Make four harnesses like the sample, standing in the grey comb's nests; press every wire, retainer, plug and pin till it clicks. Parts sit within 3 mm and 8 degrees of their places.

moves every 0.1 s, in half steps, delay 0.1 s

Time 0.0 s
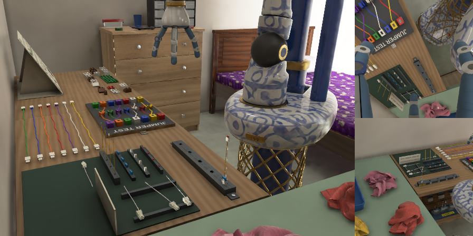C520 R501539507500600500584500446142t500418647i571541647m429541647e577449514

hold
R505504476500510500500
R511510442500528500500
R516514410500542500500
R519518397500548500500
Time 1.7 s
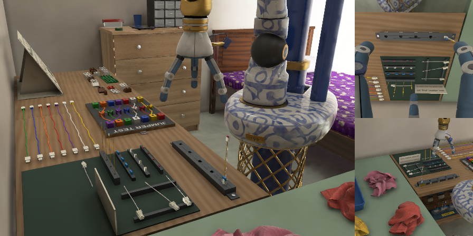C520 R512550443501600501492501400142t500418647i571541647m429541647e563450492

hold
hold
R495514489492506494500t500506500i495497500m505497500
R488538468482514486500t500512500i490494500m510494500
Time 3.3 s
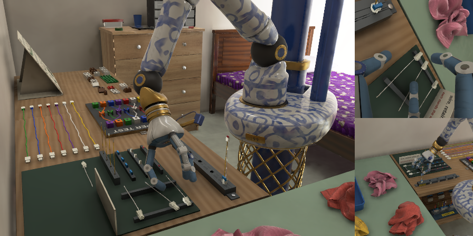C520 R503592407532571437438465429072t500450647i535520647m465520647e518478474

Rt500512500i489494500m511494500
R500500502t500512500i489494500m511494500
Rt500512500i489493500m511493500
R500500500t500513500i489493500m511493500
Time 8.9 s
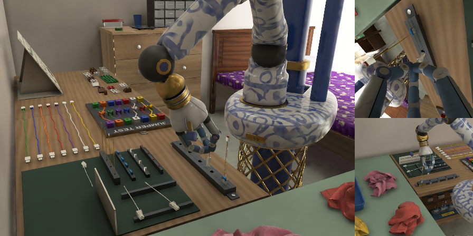C520 R520579426549584525422529555000t500491647i504502645m494504646e548480445

R511534510511510495500
hold
R502504501
hold
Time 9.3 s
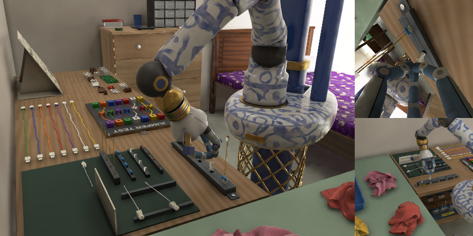C520 R522584428553580528427527562000t500491647i504502645m494504646e546485441

hold
R500502500
R502506500
hold
hold
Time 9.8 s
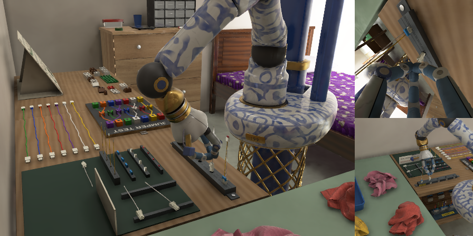C520 R522585428553580528426527562000t500491647i504502645m494504646e546485441

R500502502
R500506502
R500506500
hold
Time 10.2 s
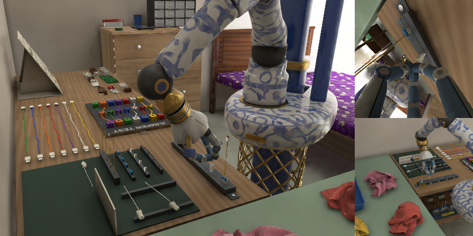C520 R523586428553580528426527562000t500491647i504502645m494504646e546485441

hold
hold
R500504500
R500508500
R500508500
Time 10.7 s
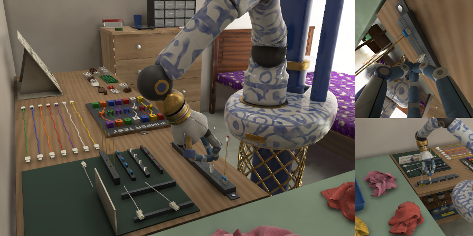C520 R522587428553580528426527562000t500491647i504502645m494504646e546486441

R500508500i500499500m502498499
Rt500501500m501499500
Rt500499500i501500500m499500500
Rt500498500i501501500m499500500
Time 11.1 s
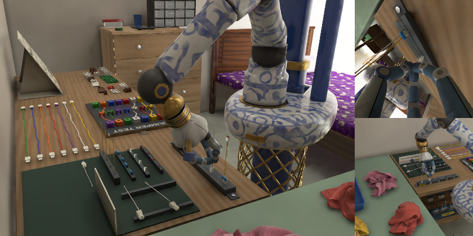C520 R522588428553580528426527562000t500491647i504501645m493504647e545487440

Rt500498500i502502500m498501500
Rt500497500i503502500m498501500
Rt500495500i506504501m495503500
Rt500496500i506504501
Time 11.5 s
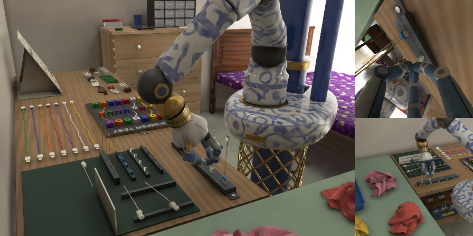C520 R522588428553580528426527562003t500489647i506503645m492505647e545487440

Ri505504501m496502500
hold
hold
hold
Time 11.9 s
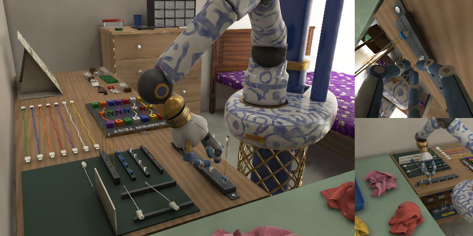C520 R522588428553580528426527562014t500485647i512507646m487507647e545487440

R475490491500496500500t500498500i502501500m498501500
R451478483496488499500
R445476492491472498500t500499500
R450478507487458497500
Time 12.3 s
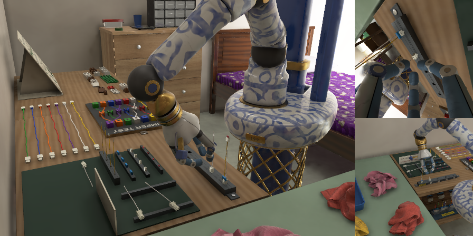C520 R516585426551581529423528557017t500483647i514508646m486508647e543488440

R454478513483450496500
R452478515483448496500
R453478517483446496500
R454478515483446496500
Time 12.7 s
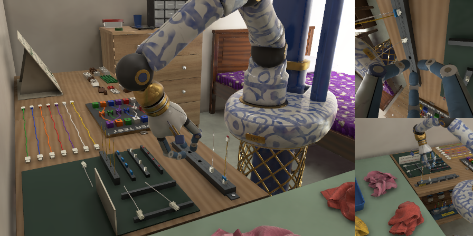C520 R505581429542583536409536522018t500483647i514508646m485508647e540488443

R455480517483446496500
R452478515483446496500
R453478517483448496500
R455480517483448496500
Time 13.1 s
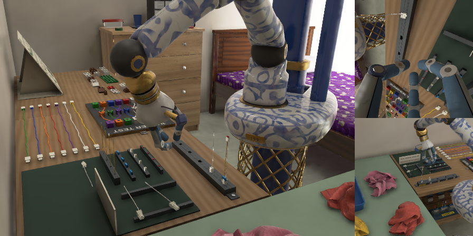C520 R495577433530587539410539481018t500483647i514508646m485508647e538484446

R455480517483446496500
R453480517483446498500
R453484517483446498500
R455486517483448496500
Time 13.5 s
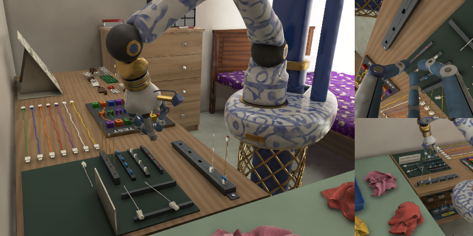C520 R485573436517592536426536444018t500483647i514508646m485508647e536480452

R455490517483448496500
R453490517483448496500
R453492517483446496500
R453492519483446496500
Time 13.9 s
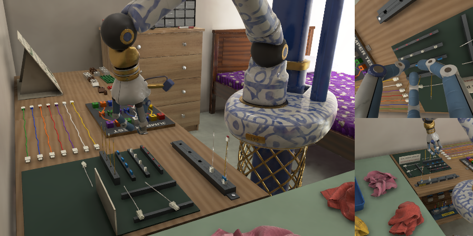C520 R475571440508595529454529416018t500483647i514508646m485508647e533476458

R453494519483448496500
R453494517483448496500
R453494517481446496500
R453494519481446496500
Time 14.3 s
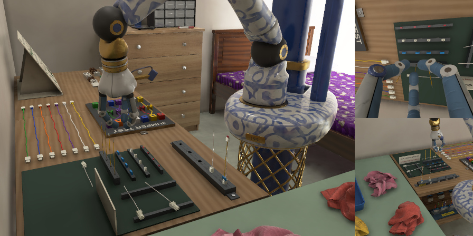C520 R465570443502598518491518402018t500483647i514508646m485508647e529474466

R451494520481448496500
R451494518483448498500e473504533
R457494516485452497500e474508529
R464494514487460497500
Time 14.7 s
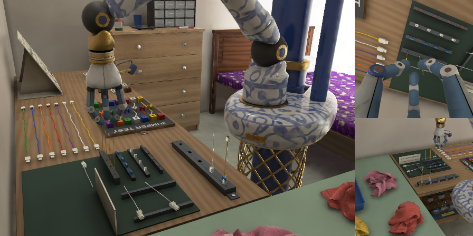C520 R455569447500600505529505404018t500483647i514508646m485508647e523474474

R478496509491476498500
hold
hold
hold
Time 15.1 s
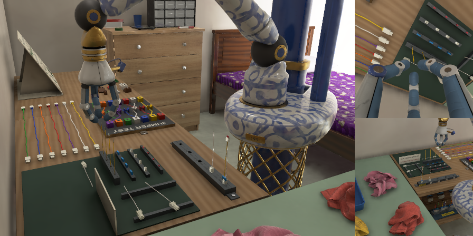C520 R451568448501600500543500410018t500483647i514508646m485508647e520475478

R500524502t500501500m501500500
R501548504t500504498i496498498m505497497
R499564504t500501500i499499500m501499500
R499564504
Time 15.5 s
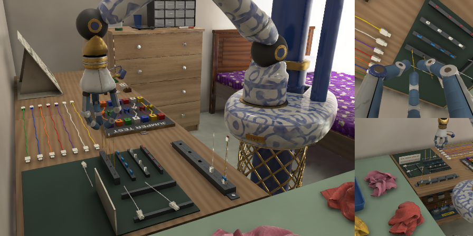C520 R451575449501600500543500409013t500485646i513507646m488507646e518476477

R499562504
R499552504
R500532502
hold
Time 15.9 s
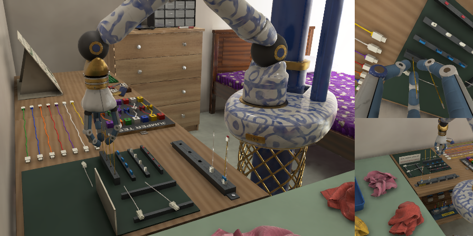C520 R451587449501600500543500410015t500484647i513507646m486508647e514481476

hold
Rt500503500i498499500m503499500
Rt500505500i496498500m505498500
Rt500505500m505497500
Rt500505500i496498500m505497500
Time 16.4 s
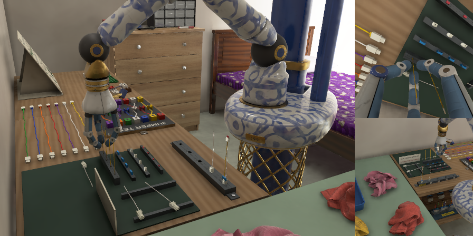C520 R451587449501600500543500409011t500487647i512507646m488507647e514482476

Rt500505500i496498500m505497500
Rt500505500i496498500m505497500
Rt500505499i496497500
Rt500502499i499499499m503498498
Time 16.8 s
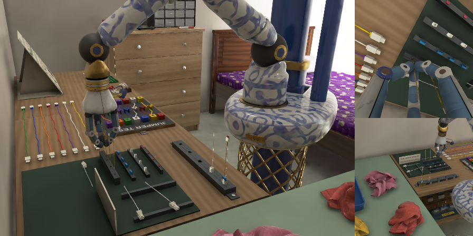C520 R451587449501600500542500409000t500492647i508505647m493504647e514482476

Rt500504497i496497497m505497496
Ri496498497
R500498500t500504498
R500486500m504498498
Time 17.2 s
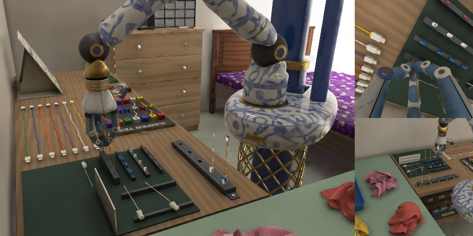C520 R451587449501600500542500409000t500493647i507504646m495503646e514482476

R500472500
R500466500
R500468500
R500480502
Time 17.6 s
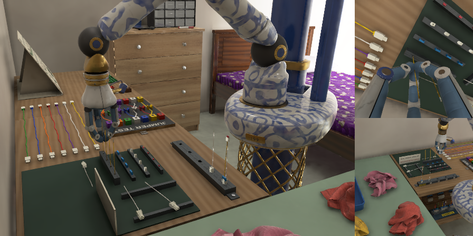C520 R451582449500600500542500409000t500494647i507504646m495503647e515480476

hold
R500500500
hold
R506498501
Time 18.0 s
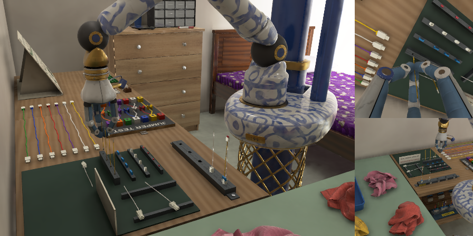C520 R451580449501600500542500409000t500494647i507504646m495503647e516479477

R537494502496498499500
R572488502493500497500
R597482502493500497500
R607482500493500496500
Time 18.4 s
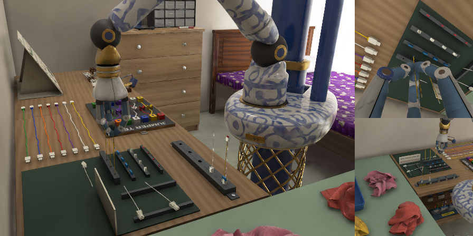C520 R461578450501600497543497410000t500494647i507504646m495503647e521474479

R613484500490500494500
R613486498490500494500
R611490491490500494500
R610498478490500492500
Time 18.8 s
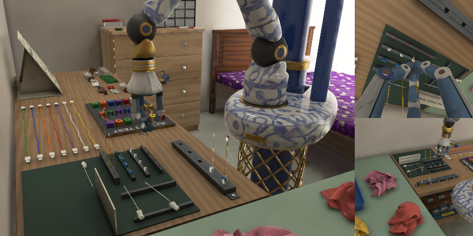C520 R484576449503600491542490410000t500494647i507504646m495503647e534462484

R608508469488500493500
R602516464486498493500
R592516464488498494500i496497497
R579516469493500496500
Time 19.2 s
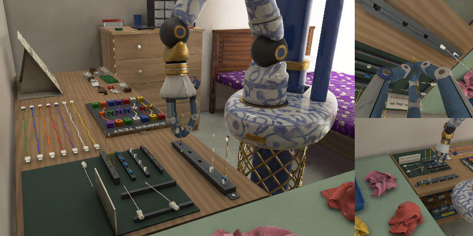C520 R506578442507598482543481412000t500494647i507504646m495503647e544457487

R569514472497500497500
R559514472
R543512472
R527510473
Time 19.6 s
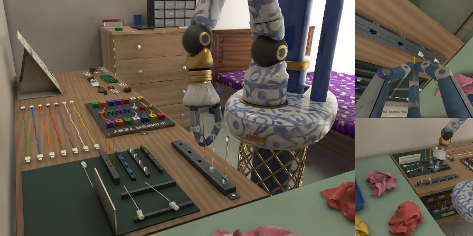C520 R520581436508598480542478412000t500494647i507504646m495503647e548456486

R512504483
hold
hold
R498500500
hold
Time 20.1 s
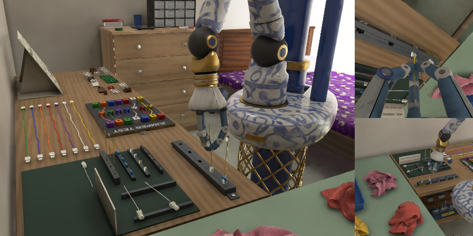C520 R522582433509598480542478412000t500494647i507504646m495503647e548456484

R500500498502506501500
R499500496505512503500
hold
hold
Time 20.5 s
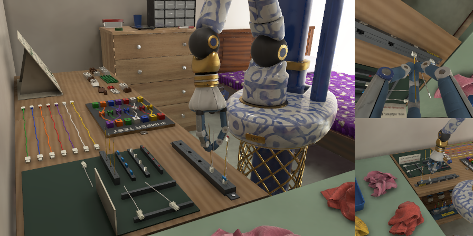C520 R522582432507598481539480410000t500494647i507504646m495503647e548456483

hold
hold
R500500500504500499500
R500502500506500499500
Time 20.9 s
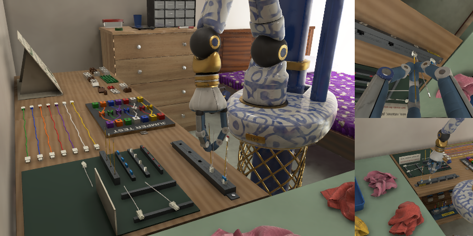C520 R522582432507598482538481409000t500494647i507504646m495503647e549456482

R500504498
R500506498
hold
hold
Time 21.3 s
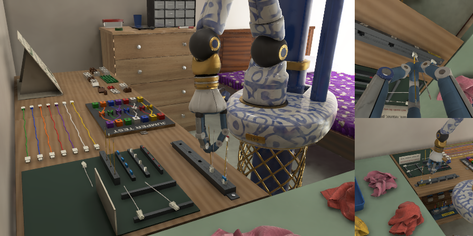C520 R522583432507598484538483409000t500494647i507504646m495503647e548457481

hold
hold
R502502500505500503500
R505502497510502508500
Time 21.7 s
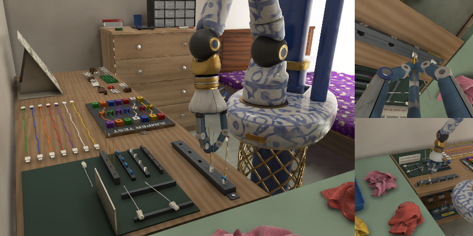C520 R522583432507599485538483409000t500494647i507504646m495503647e548457481

R506502492512502509500
R504502493511500510500
R503504495
R501504498
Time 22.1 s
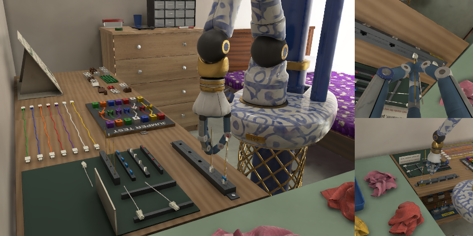C520 R523583431501600492538492408000t500494647i507504646m495503647e551457477

hold
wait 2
Rt500502499i498499499m502499499
Rt500501500i499500500m501500500
Rt500499500i501500500m499501500
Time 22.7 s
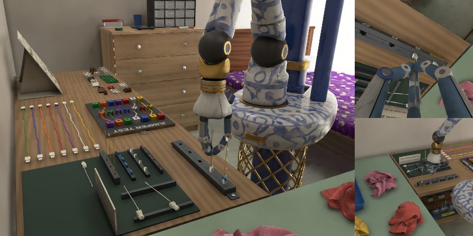C520 R523584431501600492538493408000t500494647i507504646m494503647e551457476

Rt500498500i501501500m498501500
Rt500497500i502501500
Rt500497500i503502500m497501500
Rt500494500i505503500m495503500
Ri503502500
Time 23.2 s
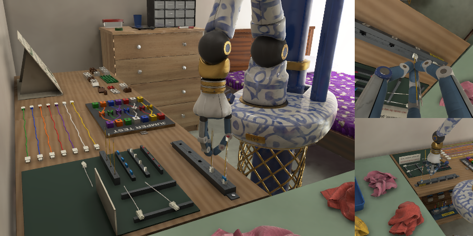C520 R523584431501600492538493408004t500491647i509505646m492504647e551457476

hold
hold
hold
hold
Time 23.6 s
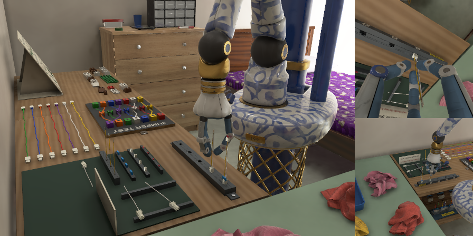C520 R523584431501600492538493408012t500486647i512507646m488507647e551457476

R501516496506498501500t500498500i502501501m498501500
R504532491513494501500
R504538489513492501500i501501500
R504530493509492502500
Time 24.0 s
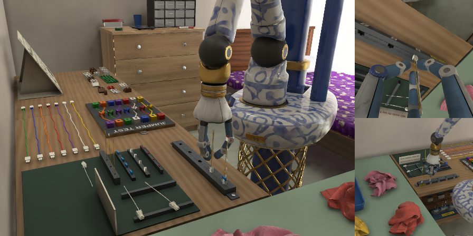C520 R523587430500600496540497408015t500484647i513508647m487508647e550459472

R502520500504496501500
R500512502
R499510504
R500512502
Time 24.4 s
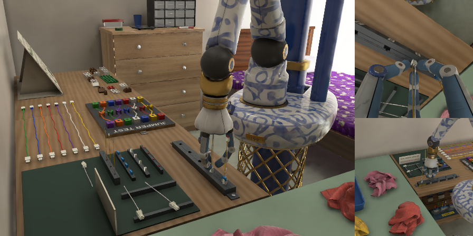C520 R524592430500600501543501410016t500484647i513508646m486508647e549462467

R500516500
R500518500
hold
R500518502502500500500
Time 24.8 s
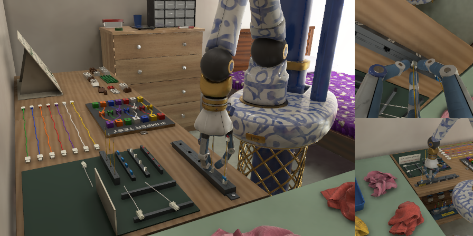C520 R523593430500600500543500410016t500484647i514508646m486508647e548463466

hold
hold
R502512501t500499500i501501500
R502506501
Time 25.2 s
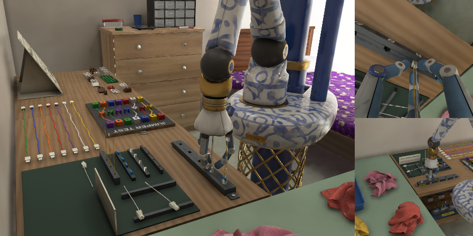C520 R523593430500600500543500410016t500484647i514508646m486508647e548463466

R500500500
R500494500
R500480500
R500464500
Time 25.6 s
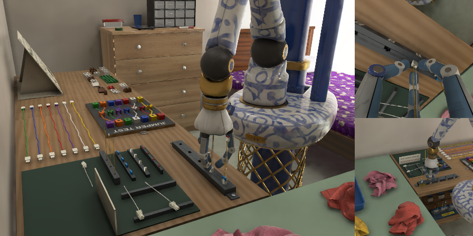C520 R523592430500600501543501410018t500483647i514509646m486508647e549462467

R500444500
R500426500
R500406500
R497400497500502498500t500502500i498499500m501499500
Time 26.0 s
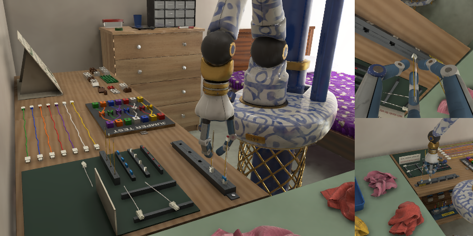C520 R523581430500600501543501410018t500483647i514509646m486508647e553458474

R479434482493514487500t500504498i496497498m505497497
R460480468488528474500t500502500i499499500m501499500
R445520457484536465500t500504499i496497498m505497498
R441540456481540463500t500507497i491495495m509495495e418544457
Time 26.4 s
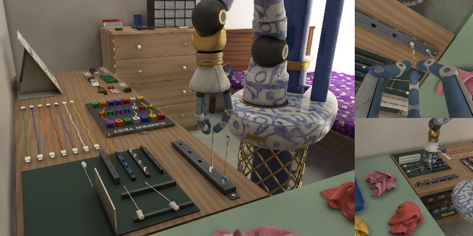C520 R520567426508600496533493406012t500486646i512507646m489506646e554455479

R441550456479542464500t500499501i501500501m499501501
R441552456477542464500
R442552454477542462500i505503503
R442552456477542462500
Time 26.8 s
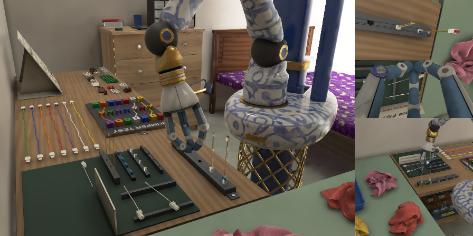C520 R508576416530592477500475403008t500487646i510506645m490506646e536466472

R442552456479542464500
R445552457480542466500
R462554460483534473500
R480550468488522482500
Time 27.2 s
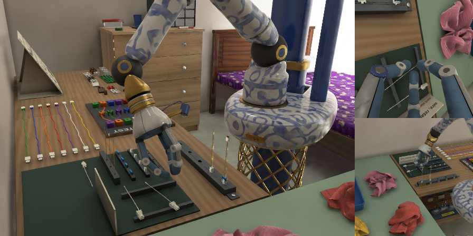C520 R497586406542578453465467413013t500485647i513507646m488507647e517482471

R494532481494512491500
R499512494
hold
hold
